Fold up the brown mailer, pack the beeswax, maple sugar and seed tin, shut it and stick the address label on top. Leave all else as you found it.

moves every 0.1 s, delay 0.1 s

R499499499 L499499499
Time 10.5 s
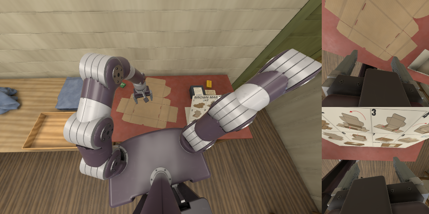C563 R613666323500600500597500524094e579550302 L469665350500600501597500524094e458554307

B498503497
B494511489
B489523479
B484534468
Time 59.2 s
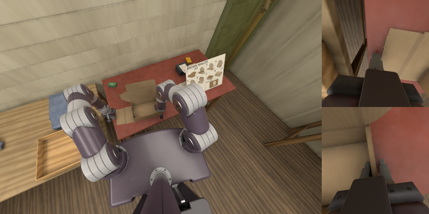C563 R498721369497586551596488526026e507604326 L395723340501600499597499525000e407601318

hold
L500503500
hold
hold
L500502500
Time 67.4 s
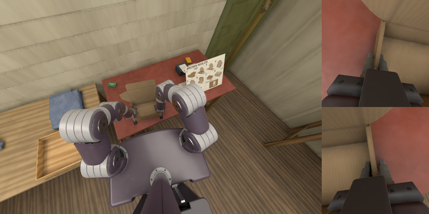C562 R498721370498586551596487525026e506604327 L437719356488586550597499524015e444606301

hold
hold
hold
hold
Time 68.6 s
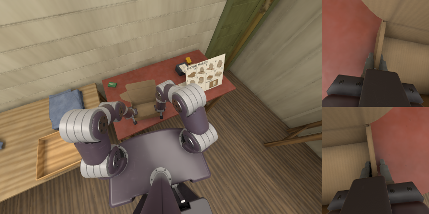C562 R498721370498586551596487525026e506604327 L436720355488586550597500524013e444606301

L500503499501500500506
L501505499e500503504
L501508499e500505508
L501512499500500500506e501508508
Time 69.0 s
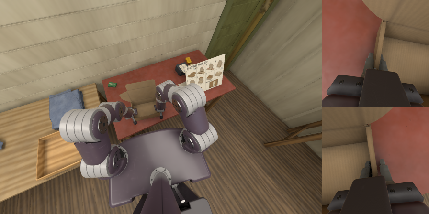C562 R498722370498586551596487525026e506605327 L436720356488586550597499524013e444606302

L501514499e501510507
L501515499500500500506
L501516500
L500516500
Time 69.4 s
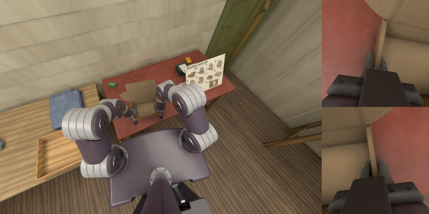C562 R498721370498586551596487525026e506604328 L436721356488587549597500525014e444606305

L500514500502501501506e501512504
L500512501503501501512e501510505
L500510501502501502500e503509505
L499507501502500505500
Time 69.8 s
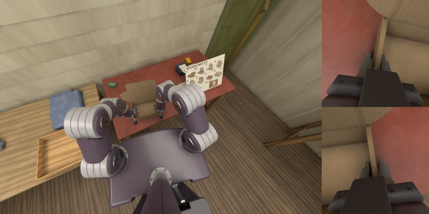C562 R497722371498586552596487525026e506605328 L436722356488587548597500524026e444606307

L497507501502500510500
L497507501501500513500
L498508501501499510500
L500509501
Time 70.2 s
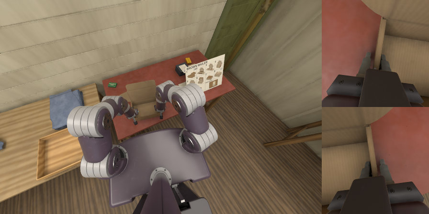C562 R498722370498586551596487525026e506605328 L436722355481587546597509522026e446606310

L500508501
L501506501
hold
L500506501
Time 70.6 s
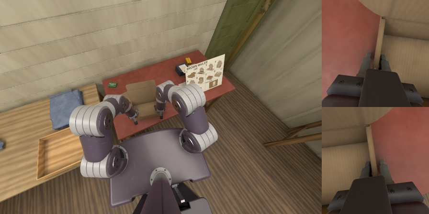C562 R498722370498586551596487525026e506605328 L436722355479587546597512522026e447606310

hold
hold
hold
hold
hold
hold
R502508499
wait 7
R502495497500501507504 L503493499502499494504
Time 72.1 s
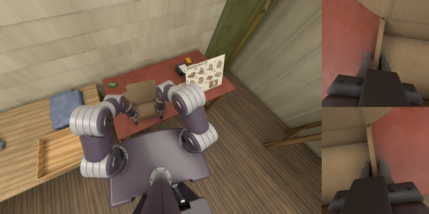C562 R498722370498586552596487525026e506605328 L435722355479586546597512523026e448606310

R502482495495502515500 L505480498502499485500
R501469495491502515500 L505468496499498482500
R503461490479501502500 L503461489482499488500
R504456487468499490500 L501457485466500494500
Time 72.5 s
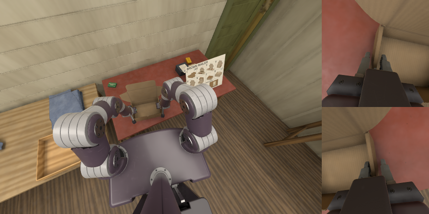C563 R498714366485590541597505523030e514597324 L437713353495590542597494524030e443599302

R501461489471498490500 L497463489470499497500
R506473495483499492500 L489476493482496498500
R505480496491500495500 L487484494491494498500
R505481495494500496500 L487484494494494499500
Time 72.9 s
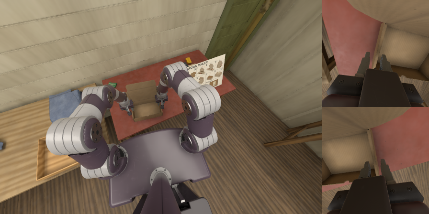C563 R500700363496600509597501524030e514581328 L435700349500600509596498528030e441585304

R503481493494500497500 L487484494494494500500
R504479493493500497500 L482487493493491499540
R511470489487499495500 L465491491491482498540
R518461483483499494500 L448495490490472498540
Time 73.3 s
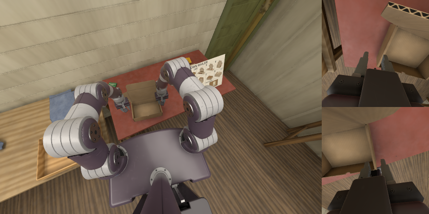C563 R502691361501600500597499524030e514575328 L427694347501600500591499540054e436582305

R521456479487499496500 L439498494496468500521
R522456477493499498500 L437500499503469503500
R524457475 L437501503507471505500
R524456475498500500500 L437501507508472505500
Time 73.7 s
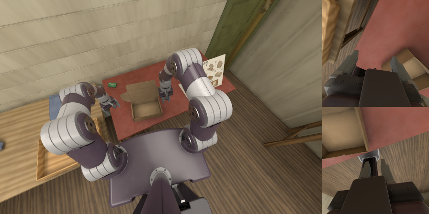C563 R511673352506599485597498526030e520562323 L402693345502600498565500576090e423584304

R524457477500501501500 L438502510504473504500
R523457478501501502500 L437502511500473501500
R523457478499502501500 L437503511499475500500
R521461479496502500500 L443503509499478500500
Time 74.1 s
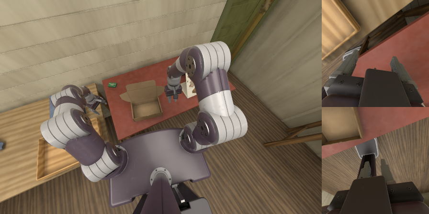C563 R522652342503599486597500524030e531545304 L372694350500600501526499596090e405594306

R513476486 L465501505499487500500
L488500502500495501500
hold
L502499500
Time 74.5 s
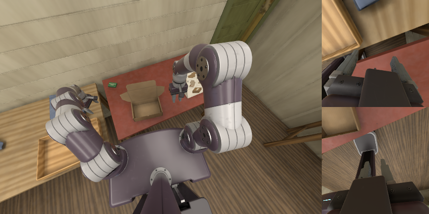C563 R525646339503599483597500523030e533542299 L363695352501600500514500599090e401600307

hold
hold
hold
hold
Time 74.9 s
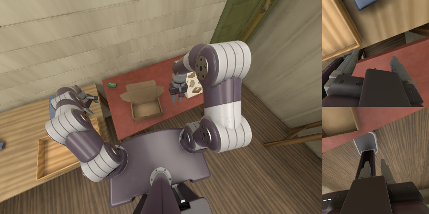C563 R525646339504598483597500523030e533542299 L363695352500600500515500599090e401600307

hold
R503499499 L502499500
R504499498 L502499501
hold
hold
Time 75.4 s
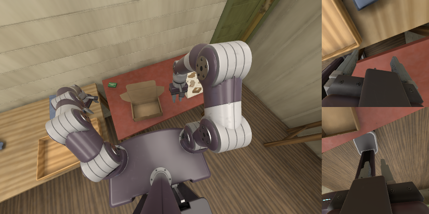C563 R525646339504598483597500523030e533542299 L363695352500600500515500599090e401600307

hold
B502499500
B509494500
B522487501
B535480502
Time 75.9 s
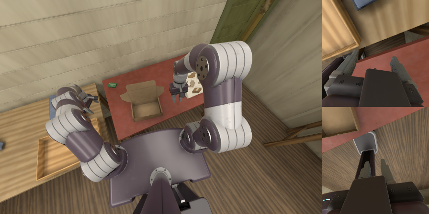C562 R526646339504599483597500523030e534542301 L364695353500600501515499599090e401600309

B545474502
B549471502
B548472502
B543475502
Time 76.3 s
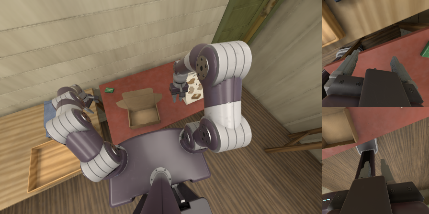C563 R526647339504598483597501523030e533542299 L364695352500600500515500599090e401600307

B533480502
B520488501
B510495500
B511498500
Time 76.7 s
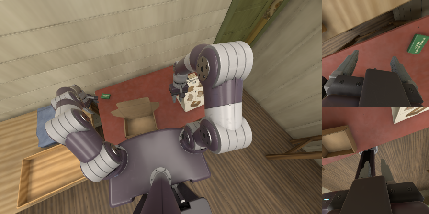C563 R525647337503598482597501523030e532542296 L363695351500600500515500599090e400599304

B522496500
B535492500
B546489499
B553488499
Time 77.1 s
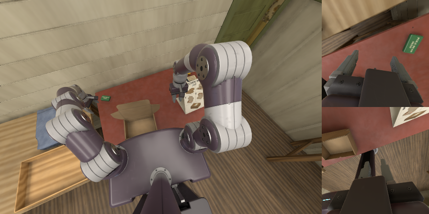C562 R526646340504599484597500523030e534542306 L364695354500600501515499599090e401600314

B556488500
B555488500
B550489499
B542491499
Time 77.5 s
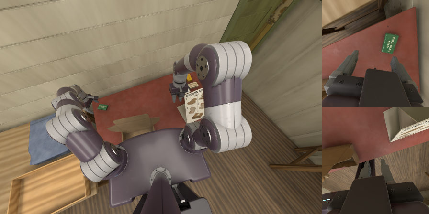C563 R525647338504598483597501523030e533542298 L363695352500600500515500599090e401600306

B531493500
B518496500
hold
hold
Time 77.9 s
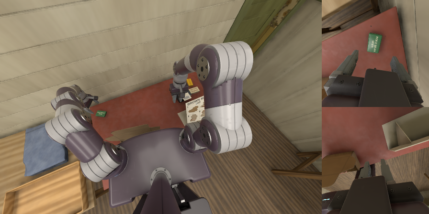C563 R526647337504598482597501523030e533542296 L364695351500600500515500599090e401599305

hold
hold
hold
hold
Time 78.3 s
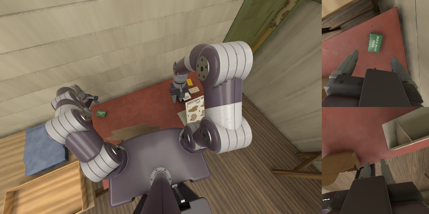C562 R525646339504598483597500523030e533542300 L364695353500600500515500599090e401600308

hold
hold
hold
hold
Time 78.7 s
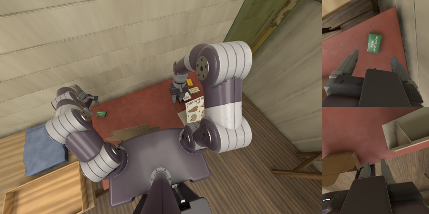C563 R525646338504598483597500523030e533542299 L364695352500600500515500599090e401600307

L501516498500500500485e498510504
L501532497e495520506
Re500501499 L502541496e496529504
L501539497500499500500
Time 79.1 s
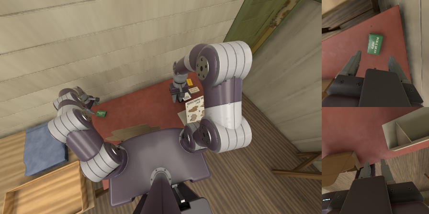C563 R525646339504598483597501523030e533542299 L363701352500600500515500599075e399604308

L501539497
L501538497
L501530498
L501520499501500501460
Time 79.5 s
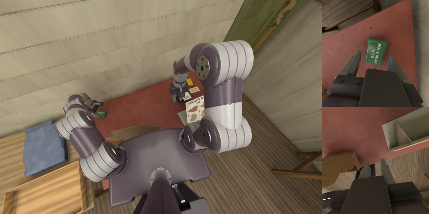C563 R525646339504598483597500523030e533541299 L364718351501600499514501599075e399618309

L501509499501500501460
L501503499500500501460
L501502499500500500490
L501500499500500500490
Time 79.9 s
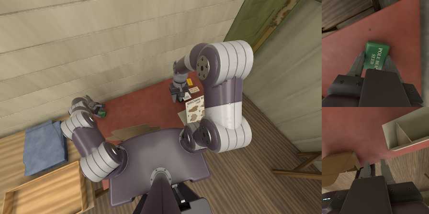C563 R525646339504598483597500523030e533541299 L363723351500600500514500599054e399623309

L501489499500500501490
L501476499500501500500e497471504
L500467499500507500500
L501466499500515500500
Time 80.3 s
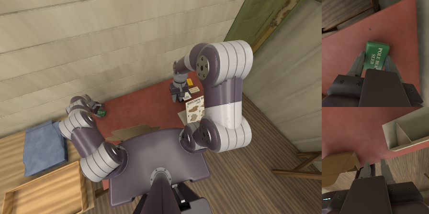C563 R526646339504598483597500523030e533542299 L364719351500600500514500599054e399618309

L502468499500527500500
L502467499500536499500
L505469498499541499500
L510470498499542500500
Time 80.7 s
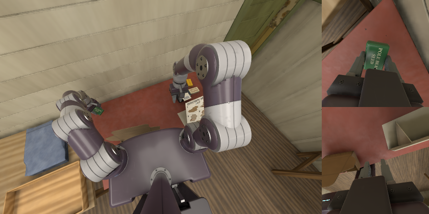C563 R525647339504598483597500523030e533542300 L364705351500600501555500584054e399602309

L517474497500542500500
L523480495500543499500
L528487494499542499500
L530493494499542500500
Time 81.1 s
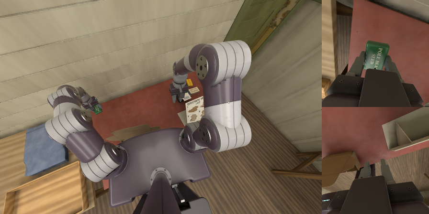C563 R525647339504598483597500523030e533542300 L370697350500600501590500543054e402593308

L531497495500542500500
L532498494500542499500e516490498
L531498494500542499500e517492498
L529499494500539499500
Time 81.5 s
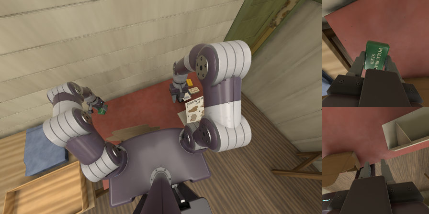C563 R525647339504598483597500523030e533542300 L383695347500600500599500483054e409586308

L518499496500524500500
L508499498500509500500
hold
L500499499
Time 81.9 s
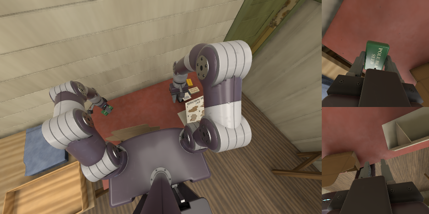C563 R525647339504598483597500523030e533542300 L390695346500600500585501448054e413584308

hold
hold
hold
L500499499
hold
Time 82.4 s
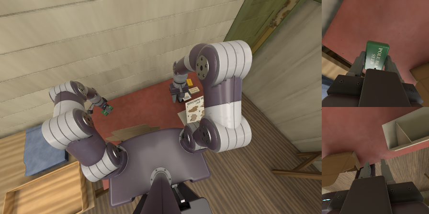C563 R525646339504598483597500523030e533542299 L390695346500600500585500448054e413584308

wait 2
B500499503
B498498510
B495496522
L501498498 B493493534
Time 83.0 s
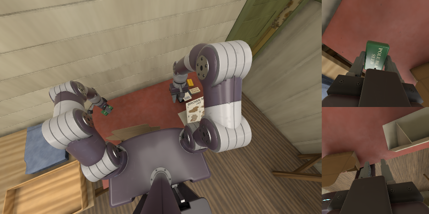C563 R525647338504598483597500523030e533542299 L390695346500600500585500448054e414584308

L501498497500500500500 B491490545
B489488554
B488486563
B487484570
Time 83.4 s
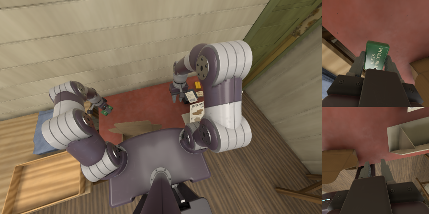C563 R525646338504598483597500523030e533542299 L390695346500600500585500448054e414584310

B485483575
B484482579
B485482581
B485482581
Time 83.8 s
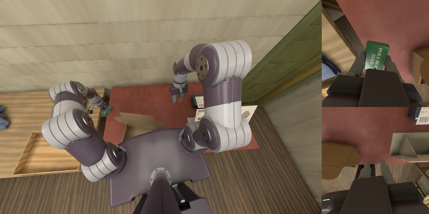C563 R525646339504598483597500523030e533542299 L390695346500600500585500448054e414584311

B485483578
B485483574
B487485568
B488486561
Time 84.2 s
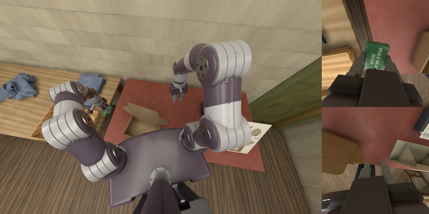C563 R525647339504598483597500523030e533542299 L390695346500600500585500448054e414584311

B490488552
B491491543
B494494532
B496496520
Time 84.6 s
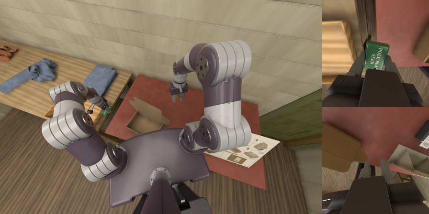C562 R525647339504598483597500523030e532542300 L390695346500600500585500448054e413584308

hold
hold
hold
R523509498500510500500 B500500500
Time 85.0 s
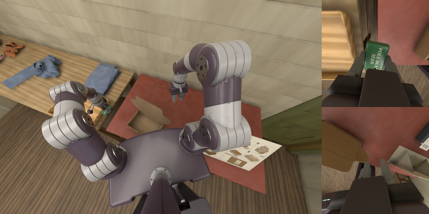C563 R525647339504598483597500523030e533542300 L390695346500600500585500448054e413584308

R546519497499521500500
R557524496499530499500
R558524497499535498540
R557523497499537497540
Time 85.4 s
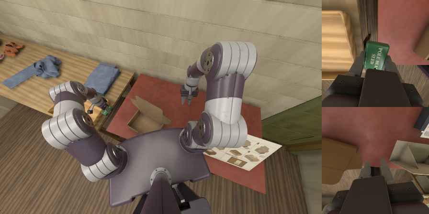C563 R543654338497598481600501490030e539544304 L390695346500600500585500448054e413584308

R556523496500537496540
R556524496500536495540
R556524496499536496540
R557523497499535496540
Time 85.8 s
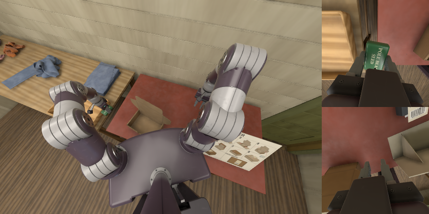C563 R567665336491598483580497440030e553550310 L390695346500600500585500448054e413584308

R557523497499533496540
R557524497498531496524
R556524496498529496500
R556524496500528495500
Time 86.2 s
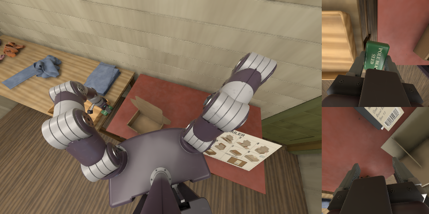C563 R590675335486598485544493410089e569560313 L390695346500600500585500448054e413584308

R556523497503527492500
R556523496505526490500
R556523496505525489500
R556523496504523489500
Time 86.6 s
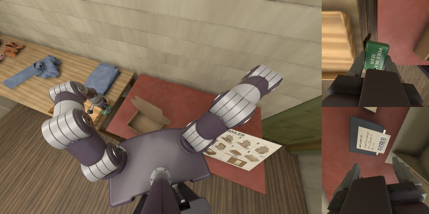C563 R613685333491599494506494400089e583571312 L390695346500600500585500448054e413584308

R557524497503523491500
R557523498502522493500
R556524497501521494500
R555523496501518495500
